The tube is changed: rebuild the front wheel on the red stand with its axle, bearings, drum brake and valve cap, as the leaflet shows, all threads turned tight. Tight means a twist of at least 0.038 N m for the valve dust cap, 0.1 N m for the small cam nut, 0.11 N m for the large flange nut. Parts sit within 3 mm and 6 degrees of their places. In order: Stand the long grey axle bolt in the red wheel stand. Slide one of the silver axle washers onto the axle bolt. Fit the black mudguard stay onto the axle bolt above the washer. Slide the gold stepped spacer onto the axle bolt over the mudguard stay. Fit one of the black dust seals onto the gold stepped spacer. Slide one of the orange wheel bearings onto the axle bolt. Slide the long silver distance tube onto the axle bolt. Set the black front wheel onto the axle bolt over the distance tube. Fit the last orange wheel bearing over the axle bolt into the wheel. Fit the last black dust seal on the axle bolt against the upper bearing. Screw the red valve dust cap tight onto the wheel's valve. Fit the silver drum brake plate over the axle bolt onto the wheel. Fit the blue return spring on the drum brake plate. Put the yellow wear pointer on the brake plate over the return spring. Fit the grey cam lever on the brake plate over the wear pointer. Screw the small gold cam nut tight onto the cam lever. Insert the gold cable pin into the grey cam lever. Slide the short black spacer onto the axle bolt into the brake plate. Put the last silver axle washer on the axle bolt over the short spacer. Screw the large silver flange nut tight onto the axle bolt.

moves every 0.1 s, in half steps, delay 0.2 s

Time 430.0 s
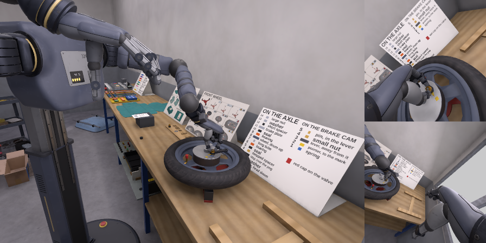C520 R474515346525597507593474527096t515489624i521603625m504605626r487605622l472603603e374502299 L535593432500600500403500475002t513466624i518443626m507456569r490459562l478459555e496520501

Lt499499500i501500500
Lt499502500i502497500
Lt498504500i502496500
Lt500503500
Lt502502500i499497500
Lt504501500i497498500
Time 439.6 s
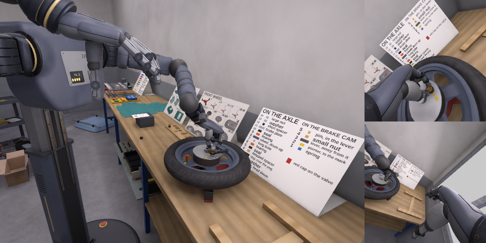C520 R474515346525597507593474527096t515489624i521603625m504605626r487605622l472603603e374502299 L534593432500600500403500474000t506463625i526445626m507455570r490459562l478460556e496520501

Lt508507500i492493500
Lt511506500i488494500
Lt509502500i491498500
Lt505497499i496504499
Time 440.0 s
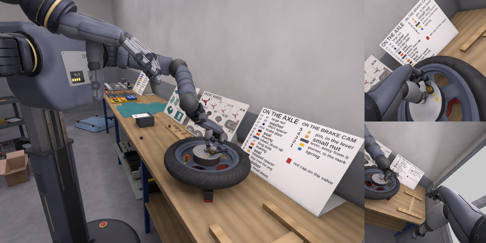C520 R474515346525597507593474527096t515489624i521603625m504605626r487605622l472603603e374502299 L534593432500600500403500475006t508468625i522438626m507455570r490459562l478460556e496520501

Lt502490498i500510498
Lt502487497i502513497
Lt499489498
Li502511497
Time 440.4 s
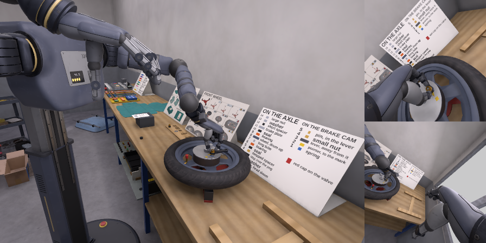C520 R474515346525597507593474527096t515489624i521603625m504605626r487605622l472603603e374502299 L534593432500600500403500475003t514466624i516441625m507455570r490459562l478460556e496520501

Lt499489497
Lt499489497i503511497
Lt499488497i504511497
Lt499487497
Li502511497
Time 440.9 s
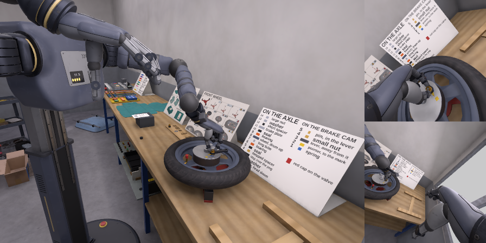C520 R474515346525597507593474527096t515489624i521603625m504605626r487605622l472603603e374502299 L535593432500600500403500475001t512465624i519443626m507455570r490459562l478460556e496520501

Lt500487498i501511497
Li500512496
Lt495498499i503502499
Lt493500499i505499499
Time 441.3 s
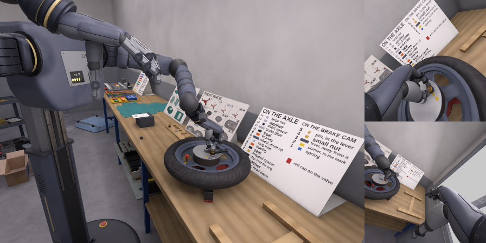C520 R474515346525597507593474527096t515489624i521603625m504605626r487605622l472603603e374502299 L534593432500600500403500474000t509464625i523444626m507455570r490459562l478460556e496520501

Lt493500499
Lt498503500i500496500
Lt505506500i494494500
Lt511506500i490494500
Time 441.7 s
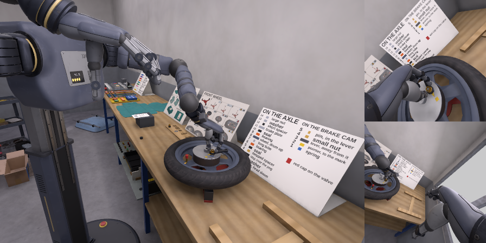C520 R474515346525597507593474527096t515489624i521603625m504605626r487605622l472603603e374502299 L535593432500600500403500474000t502464624i527443625m507455570r490459562l478460556e496520501

Lt512505500i490496500
Lt507499499i494501500
Lt504493498i499507499
Lt501488498i501512498
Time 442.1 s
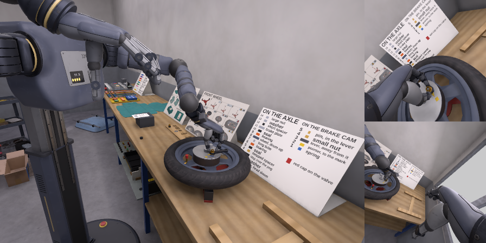C520 R474515346525597507593474527096t515489624i521603625m504605626r487605622l472603603e374502299 L534593432500600500403500475008t515470624i516437626m507455570r490459562l478460556e496520501

Lt499488498i502512498
hold
Lt499489497i502511496
Lt499489497i502511496
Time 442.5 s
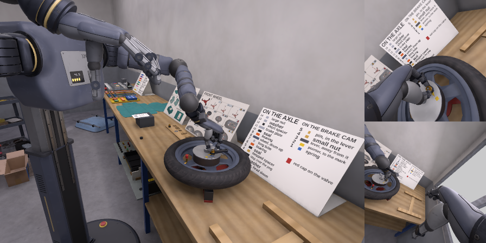C520 R474515346525597507593474527096t515489624i521603625m504605626r487605622l472603603e374502299 L535593432500600500403500475002t513466625i516442626m507455570r490459562l478460556e496520501

Lt499488497i503511496
Li503511496
Lt499487498i503511497
Li502511497
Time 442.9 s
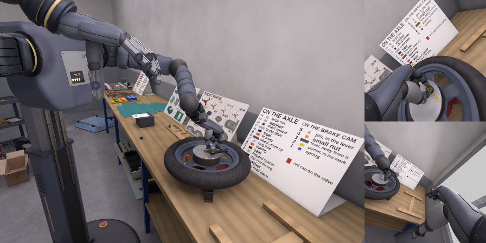C520 R474515346525597507593474527096t515489624i521603625m504605626r487605622l472603603e374502299 L534593432500600500403500475001t511465624i519443626m507455570r490459562l478460556e496520501

Lt500487498i501511497
Lt502490498i500509497
Lt499494498i501505498
Lt495499499i504501499
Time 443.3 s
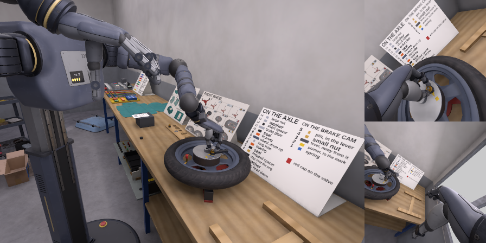C520 R474515346525597507593474527096t515489624i521603625m504605626r487605622l472603603e374502299 L534593432500600500403500474000t509463626i523444626m507455570r490459562l478460556e496520501

Lt492500499i504499500
Lt496502499i502497500
Lt503505500i496494500
Lt509507500i491493500
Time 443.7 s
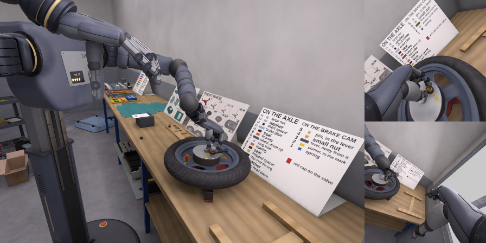C520 R474515346525597507593474527096t515489624i521603625m504605626r487605622l472603603e374502299 L535593432500600500403500474000t502464625i527444626m507455570r490459562l478460556e496520501

Lt510506500i490495500
Lt499499500i501501500
Lt503500500i498499500m500501503r500500502l500500501
Lt504501500i497498500m500501504r500501503l501501503
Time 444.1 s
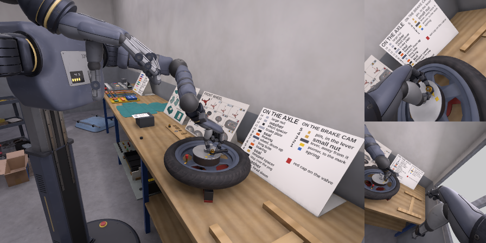C520 R474515346525597507593474527096t515489624i521603625m504605626r487605622l472603603e374502299 L535593432500600500403500475008t511470625i519438626m507455570r490459562l478460556e496520501

Lt506500500i496500500r500500502
Lt502503500i497497500r500500502
Ll500500501
L500502500
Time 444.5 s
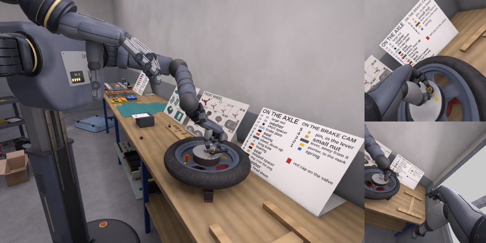C520 R474515346525597507593474527096t515489624i521603625m504605626r487605622l472603603e374502299 L535593432500600500403500475009t515470625i516437626m507456574r490460565l479461559e496520501

hold
L500502500
hold
L498502500i500500499
hold
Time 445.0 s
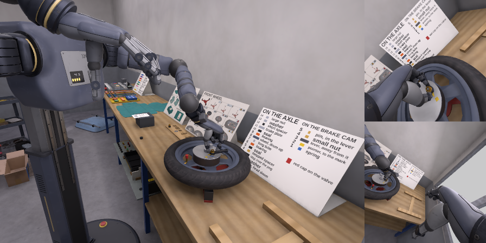C520 R474515346525597507593474527096t515489624i521603625m504605626r487605622l472603603e374502299 L535593432500600500403500475012t514472625i515434626m507456574r490460566l479461560e496520501

L500504500
hold
hold
L500500500i500499501
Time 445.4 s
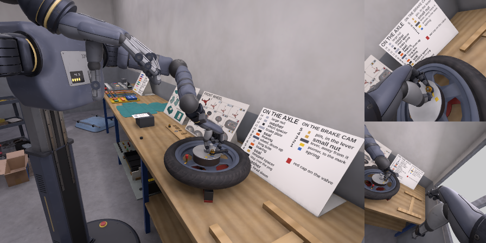C520 R474515346525597507593474527096t515489624i521603625m504605626r487605622l472603603e374502299 L535594432500600500403500475012t515472625i515435625m507456574r490460566l479461560e496520501

hold
hold
Li499499500
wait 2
Lt500494500i500504500
hold
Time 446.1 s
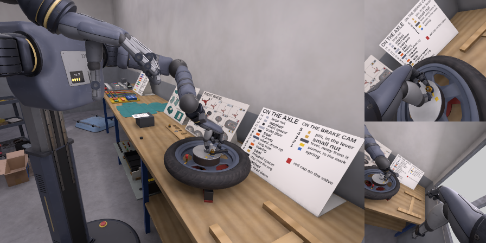C520 R474515346525597507593474527096t515489624i521603625m504605626r487605622l472603603e374502299 L534593432500600500403500475012t515472625i515434625m507456574r490460566l479461560e496520501

Lt501494500i501505500
L500502502t501500499i501506500
Li501505500
Li500506500
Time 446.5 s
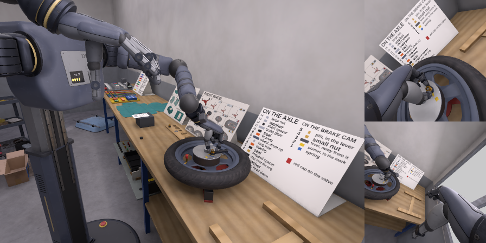C520 R474515346525597507593474527096t515489624i521603625m504605626r487605622l472603603e374502299 L534593432500600500403500475005t515468625i515438626m507456574r490460566l479461560e496520501

Li501506500
Li501507500
Lt500496499i501505498
Lt501490498i501509496m500500498r500500498l500500498
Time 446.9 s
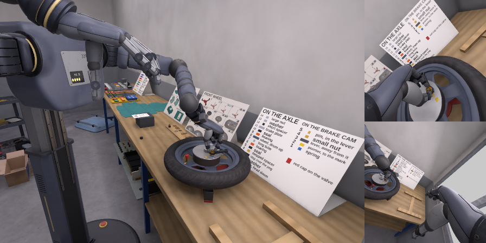C520 R474515346525597507593474527096t515489624i521603625m504605626r487605622l472603603e374502299 L535593432500600500403500475006t515471624i516443626m507456574r490460566l479461560e496520501

L498504500t501485496i502512494m500500497r500500497l501500497
Lm500500497r500500497
Li502513495m500500497r500500497l501499497
Lm500500497r500500497
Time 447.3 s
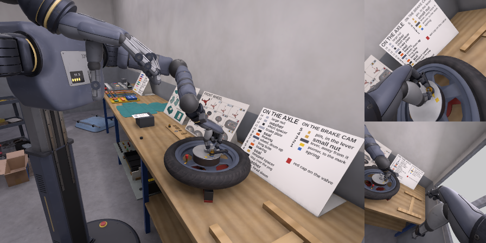C520 R474515346525597507593474527096t515489624i521603625m504605626r487605622l472603603e374502299 L535593432500600500403500474003t514469624i516445625m507456571r490460563l479461557e496520501

Lm500500497r500500497l500500498
L500504500m500500497r500500497l500500498
hold
Lm500500497r500499497l500499498
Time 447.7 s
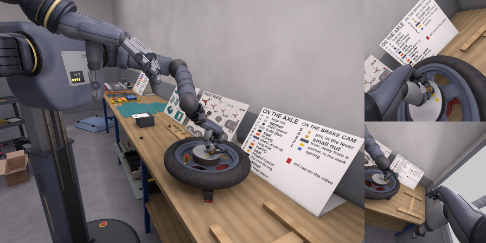C520 R474515346525597507593474527096t515489624i521603625m504605626r487605622l472603603e374502299 L535594432500600500403500475003t514469624i516445625m507456567r490460559l479460554e496520501

hold
hold
L498504500500508502500m500499498r499499499l500499499
L498504500500520502500
L500504500500528500500
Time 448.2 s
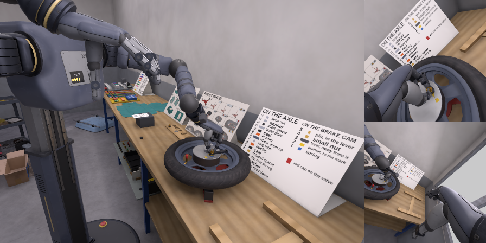C520 R474515346525597507593474527096t515489624i521603625m504605626r487605622l472603603e374502299 L535594432500600500403500475003t514469624i516446625m507456564r491459557l479459552e496520502

L500502500500530500500r500499499
L500502500500532500500
L500504500500532500500
L500502500500532502500
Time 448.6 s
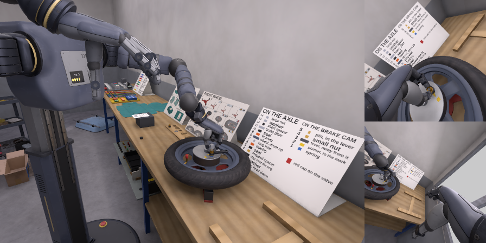C520 R474515346525597507593474528096t515489624i521603625m504605626r487605622l472603603e374502299 L534594432500600500400500495003t515469624i516446625m507455563r490458556l478458551e495519507

L500502500500530502500
L500504500500530500500
L500502502500532500500
L500502502500532500500t499486496i502511496r500499500
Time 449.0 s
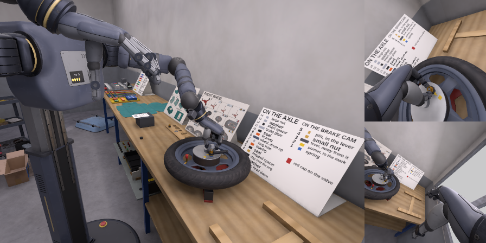C520 R474515346525597507593474527096t515489624i521603625m504605626r487605622l472603603e374502299 L534594432500600501402500521004t516469624i516446625m507455563r490458556l478458551e494518512

L502504502498532500500
L502504502498532500500
L502502504500530500500t497487496
L502504502500530500500
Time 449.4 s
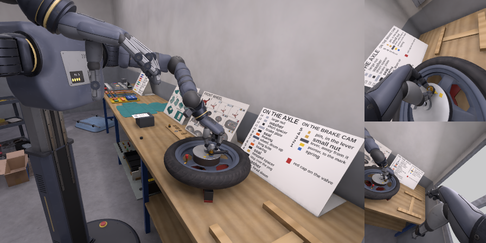C520 R474515346525597507593474527096t515489624i521603625m504605626r487605622l472603603e374502299 L534594431500600500409500541003t517469624i516446625m507455563r490457556l478458551e493516516

L500504500500524502500t501490497i502512495
L498502500500512500500t504494498i501507497
hold
hold
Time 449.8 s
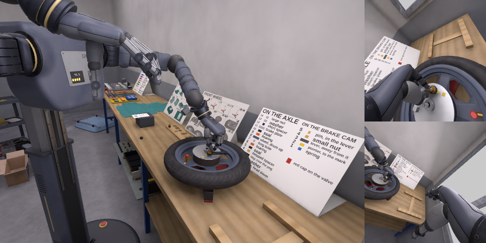C520 R474515346525597507593474527096t515489624i521603625m504605626r487605622l472603603e374502299 L535594432500600500418500558000t512462622i517452623m507455563r490457556l478458551e493515518

L500500502t502501502i499498502m499502511r500503510l501502508
L500500500t502508502i498485502
hold
Li498484501l500500502
